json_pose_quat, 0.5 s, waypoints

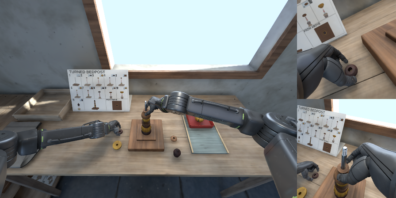R 523 10 1008, -2 57 -82, 100 3 0, 17, tips 13 17 105, 13 55 105, 6 38 52, -9 35 47, -18 35 43. L 542 183 798, 2 -31 -95, -100 -9 0, 25, tips 13 -13 105, 13 -66 106, 5 -37 63, -8 -34 56, -18 -33 50. Base. Head 0 42. Camera 138 1 1433, 74 0 -67, 0 -100 0
{"right": {"position": [0.523, 0.010, 1.008], "rotation": [0.216, -0.663, -0.686, -0.207], "gripper": 0.017, "thumb": [0.013, 0.017, 0.105], "index": [0.013, 0.055, 0.105], "middle": [0.006, 0.038, 0.052], "ring": [-0.009, 0.035, 0.047], "little": [-0.018, 0.035, 0.043]}, "left": {"position": [0.542, 0.183, 0.798], "rotation": [0.107, 0.728, -0.667, 0.114], "gripper": 0.025, "thumb": [0.013, -0.013, 0.105], "index": [0.013, -0.066, 0.106], "middle": [0.005, -0.037, 0.063], "ring": [-0.008, -0.034, 0.056], "little": [-0.018, -0.033, 0.050]}, "base": [0.000, 0.000, 0.000], "head": [0.001, 0.735]}

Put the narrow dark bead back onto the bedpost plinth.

{"right": {"position": [0.522, 0.010, 1.009], "gripper": 0.037, "thumb": [0.013, 0.004, 0.105], "index": [0.013, 0.073, 0.106], "middle": [0.006, 0.036, 0.058], "ring": [-0.009, 0.034, 0.052], "little": [-0.018, 0.033, 0.048]}, "left": {"position": [0.541, 0.181, 0.792], "rotation": [0.106, 0.728, -0.667, 0.115], "gripper": 0.004, "thumb": [0.013, -0.021, 0.105], "index": [0.013, -0.055, 0.106], "middle": [0.005, -0.036, 0.063], "little": [-0.018, -0.033, 0.051]}, "head": [-0.002, 0.735]}
